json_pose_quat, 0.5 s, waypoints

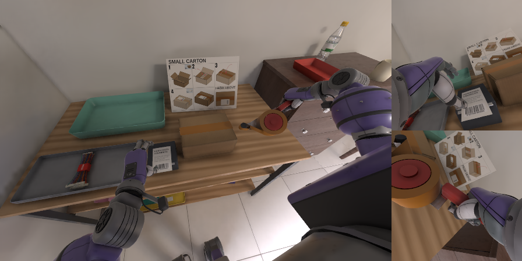R 422 -603 155, 6 -20 -98, 94 35 -1, 0, tips 41 67 105, 19 37 83, 4 33 70, -9 29 66. L 411 30 151, 54 -29 -79, -82 2 -57, 72, tips 15 -3 125, 24 -91 125, 6 -91 125, -10 -40 66. Base. Head -22 50. Camera 143 -29 566, 60 -24 -77, -37 -93 0
{"right": {"position": [0.422, -0.603, 0.155], "rotation": [0.083, 0.565, 0.818, -0.063], "gripper": 0.000, "thumb": [0.041, 0.067, 0.105], "index": [0.019, 0.037, 0.083], "middle": [0.004, 0.033, 0.070], "ring": [-0.009, 0.029, 0.066]}, "left": {"position": [0.411, 0.030, 0.151], "rotation": [0.113, -0.628, 0.706, -0.307], "gripper": 0.072, "thumb": [0.015, -0.003, 0.125], "index": [0.024, -0.091, 0.125], "middle": [0.006, -0.091, 0.125], "ring": [-0.010, -0.040, 0.066]}, "base": [0.000, 0.000, 0.000], "head": [-0.384, 0.873]}

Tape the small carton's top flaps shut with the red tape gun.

{"right": {"position": [0.346, -0.611, 0.075], "rotation": [-0.007, 0.660, 0.751, -0.004], "thumb": [0.041, 0.070, 0.103], "index": [0.019, 0.034, 0.081], "middle": [0.004, 0.034, 0.069], "ring": [-0.009, 0.031, 0.064]}, "left": {"position": [0.417, 0.074, 0.155], "rotation": [0.155, -0.644, 0.694, -0.280], "middle": [0.006, -0.090, 0.125]}}
